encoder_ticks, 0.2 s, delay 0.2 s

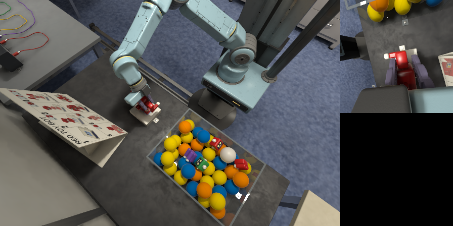R joints 64 53 62 91 -40 80 -115, 544 -164 147, -3 50 -86, 100 0 -3, 30. Torso joints 459. Base. Camera 747 112 763, -32 -26 -91, -64 77 1
2772,2653,2759,3084,1595,2954,735,30,459,0,0,2048

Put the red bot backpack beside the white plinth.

2763,2603,2761,3087,1623,2978,790,47,459,0,0,2048
